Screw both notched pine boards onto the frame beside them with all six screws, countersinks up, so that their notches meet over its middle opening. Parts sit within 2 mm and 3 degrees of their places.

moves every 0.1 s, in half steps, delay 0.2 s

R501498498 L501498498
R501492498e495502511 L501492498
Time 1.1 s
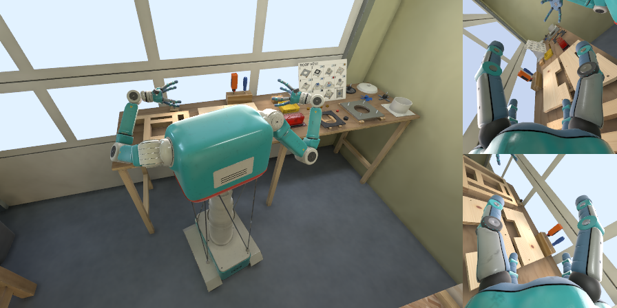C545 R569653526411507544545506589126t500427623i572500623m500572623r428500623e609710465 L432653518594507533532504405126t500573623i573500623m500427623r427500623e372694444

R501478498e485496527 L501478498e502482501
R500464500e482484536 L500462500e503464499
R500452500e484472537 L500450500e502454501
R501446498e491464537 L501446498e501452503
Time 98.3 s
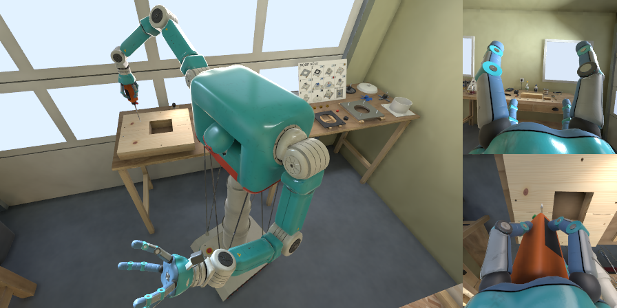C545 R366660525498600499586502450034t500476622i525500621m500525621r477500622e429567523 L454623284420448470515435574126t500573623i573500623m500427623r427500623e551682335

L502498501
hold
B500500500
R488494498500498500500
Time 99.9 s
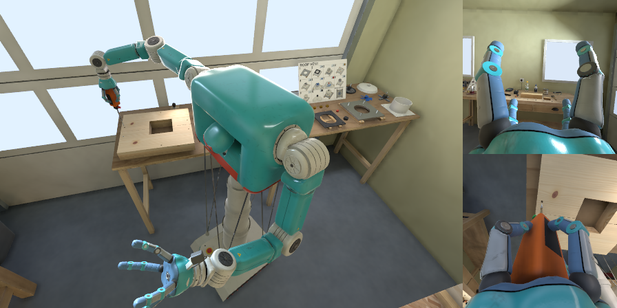C545 R343664519498600499592501461034t500476622i525500621m500525621r477500622e415598524 L454622284420448471515435575126t500573623i573500623m500427623r427500623e551682335

R501498503
R501500504
R501504504
R501504504
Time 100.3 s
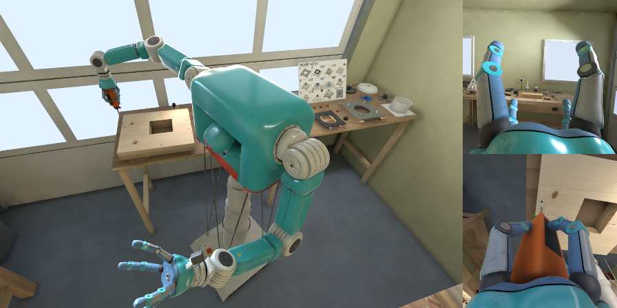C545 R343664519498600499592501460034t500476622i525500621m500525621r477500622e415598525 L454622284420448471515435575126t500573623i573500623m500427623r427500623e551682335

R501504504
R501504504
R501504503
R500504500i458500465m501458467
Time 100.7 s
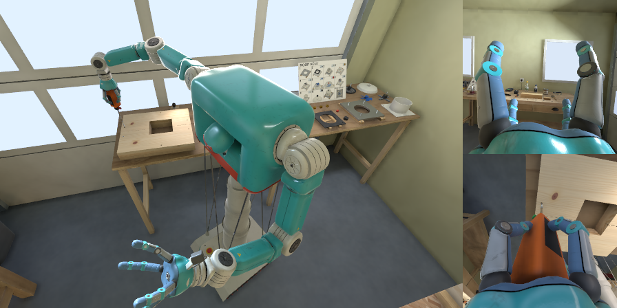C545 R342666520498600499592501461034t500476622i525500621m500525621r477500622e415599524 L454622284420448471515435575126t500573623i573500623m500427623r427500623e551682335

R500506500
R502506501
R504506501
R502506501
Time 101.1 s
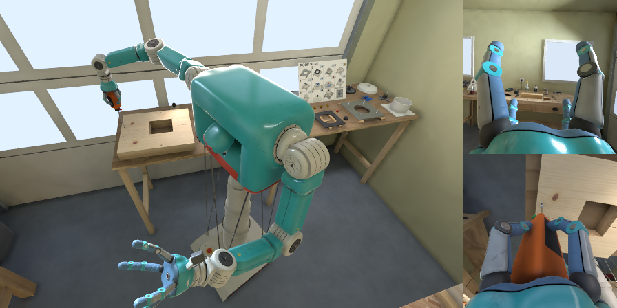C545 R342669520498600499592501461034t500476622i525500621m500525621r477500622e415600524 L454622284420448471515435575126t500573623i573500623m500427623r427500623e551682335

R502506501
R502504501
R504504501
R502504501
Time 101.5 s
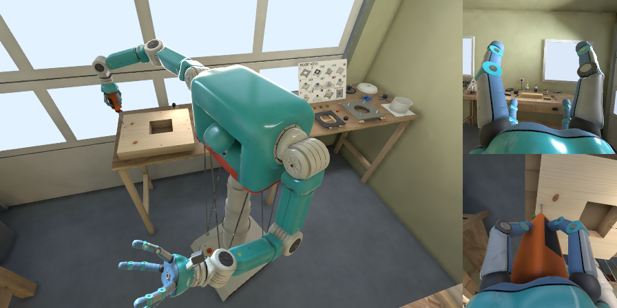C545 R342671520498600499592501461034t500476622i525500621m500525621r477500622e414602524 L454622284420448471515435575126t500573623i573500623m500427623r427500623e552682335

R502506501
R502506501
R502508501
hold
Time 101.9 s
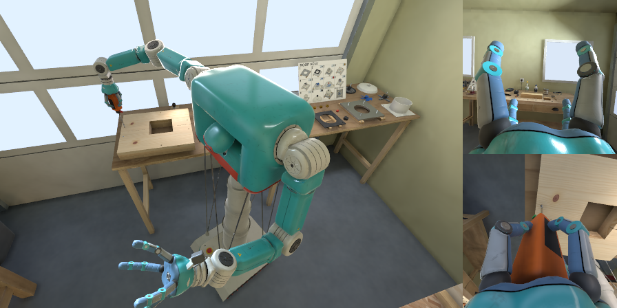C545 R342672520498600499592502461034t500476622i525500621m500525621r477500621e414602524 L454622284420448471515435575126t500573623i573500623m500427623r427500623e552682335

hold
hold
R502510501
R502514501
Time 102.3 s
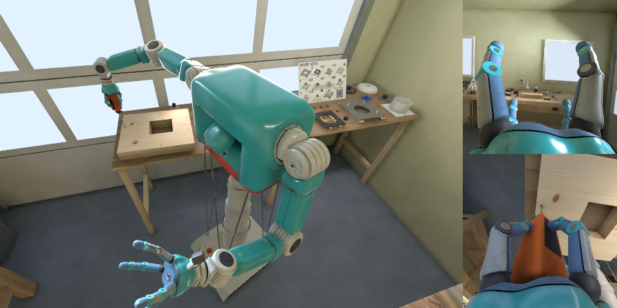C545 R342672520498600499592502461034t500476622i525500621m500525621r477500621e414602524 L454622284420448470515435575126t500573623i573500623m500427623r427500623e552682336

R502516501
R501520503501500498500
hold
R502522501
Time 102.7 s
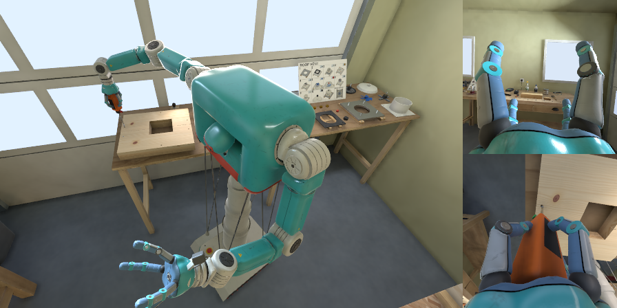C545 R342672520497600499592502461034t500476622i525500621m500525621r477500621e414603524 L455622284420448470515435574126t500573623i573500623m500427623r427500623e552682336

hold
Rt500531479i459500469m500459469r541500468
R504524501
hold
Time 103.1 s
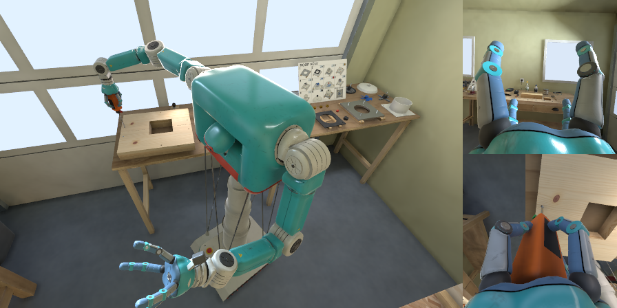C545 R342672520497600499592502460034t500476622i525500621m500524621r477500621e414603524 L455622284420448470515435574126t500573623i573500623m500427623r427500623e551682336

hold
hold
R501522503
R501516503
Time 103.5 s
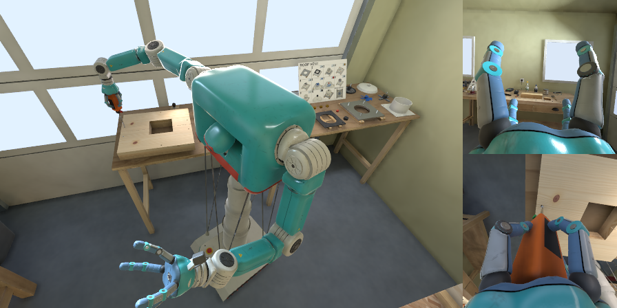C545 R342672520497600499592502460034t500477621i525500621m500525621r477500621e414603524 L455622284420448470515435574126t500573623i573500623m500427623r427500623e551682336

R502510501
R502506501
R502504501
R504502501
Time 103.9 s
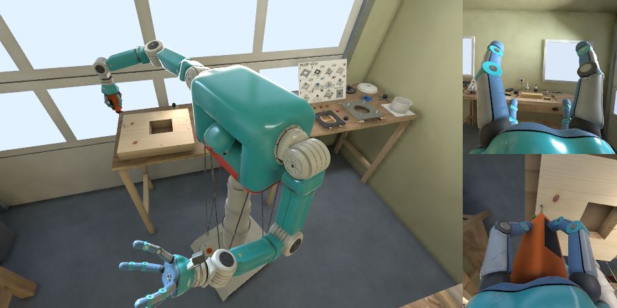C545 R342672520498600499592502461034t500476622i525500621m500525621r477500621e414603524 L454622284420448470515435575126t500573623i573500623m500427623r427500623e552682336

R502500501 L499496502
hold
hold
R502500501
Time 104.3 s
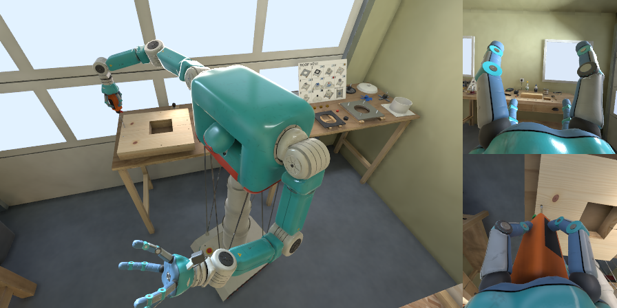C545 R342672520498600499592501461034t500476622i525500621m500525621r477500621e414602524 L454622284420448471515435575126t500573623i573500623m500427623r427500623e552682335

hold
hold
hold
hold
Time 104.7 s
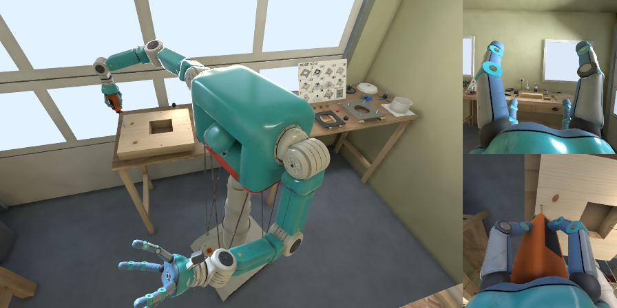C545 R342672520498600499592501461034t500476622i525500621m500525621r477500621e414602524 L454622284420448471515435575126t500573623i573500623m500427623r427500623e552682335

hold
hold
hold
R502498501
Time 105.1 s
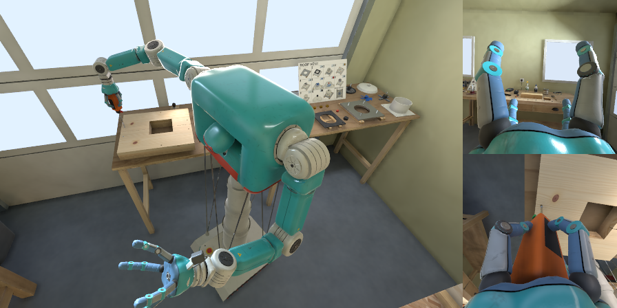C545 R342672520498600499592501461034t500476622i525500621m500525621r477500621e414602524 L454622284420448470515435575126t500573623i573500623m500427623r427500623e552682335

R502494501
R498492499
R496492499
R497492497
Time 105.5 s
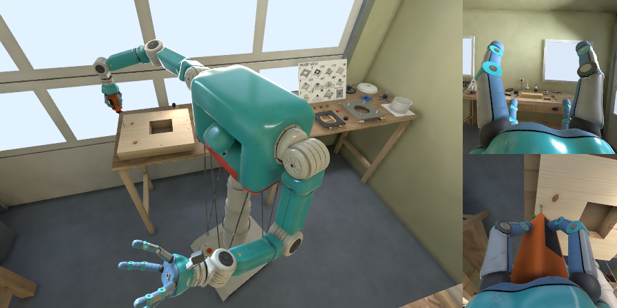C545 R342672520498600499592501461034t500476622i525500621m500525621r477500621e414602524 L454622284420448470515435575126t500573623i573500623m500427623r427500623e552682335

R497494497
R498498499 L502498501
R500502500
R502506501
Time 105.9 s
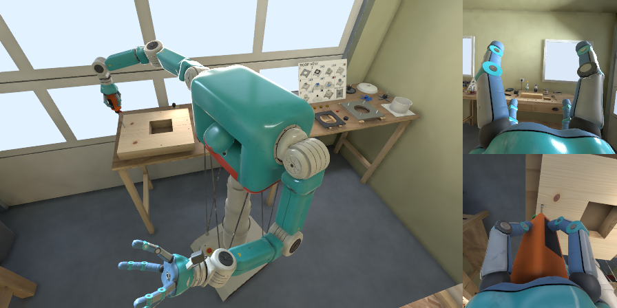C545 R341672519498600499592501461034t500476622i525500621m500525621r477500621e414603523 L454622284420448471515435575126t500573623i573500623m500427623r427500623e552682335

R502504501
R502504501
hold
R500504500
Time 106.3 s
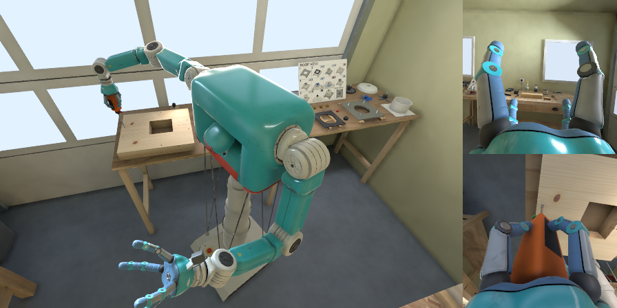C545 R342673519498600499592501461034t500476622i525500621m500525621r477500621e413603523 L454622284420448470515435575126t500573623i573500623m500427623r427500623e551682336

hold
hold
R502504501
R501508503
